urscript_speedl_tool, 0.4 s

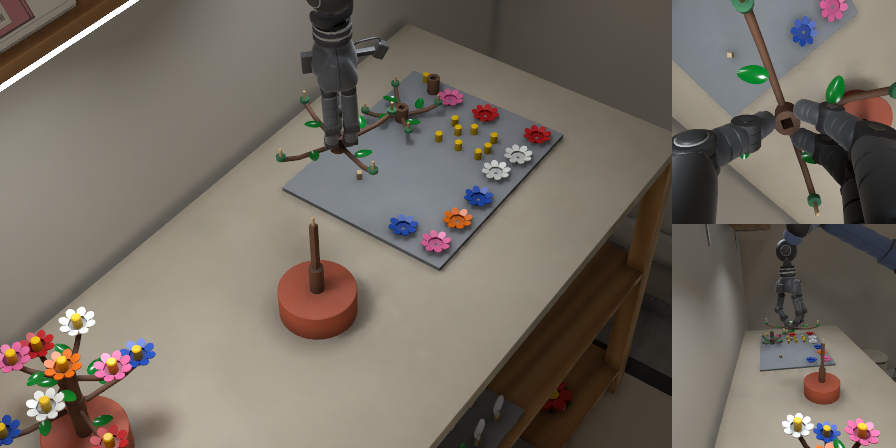R -32 1170 1378, 1 100 -3, 17 -3 -99, 16, tips 0 -20 177, 15 18 179, -15 19 178. Base. Camera 1390, -2 71 70, 100 3 0

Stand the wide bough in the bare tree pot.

speedl(in_tool([-0.094, 0.187, -0.091, 0.01, 0.01, -0.49]), a=5)
rq_move(254)
set_thumb([0.000, 0.000, 0.000])
set_index([0.000, 0.000, 0.000])
set_middle([0.000, 0.000, 0.000])
set_base([0.000, 0.000, 0.000])
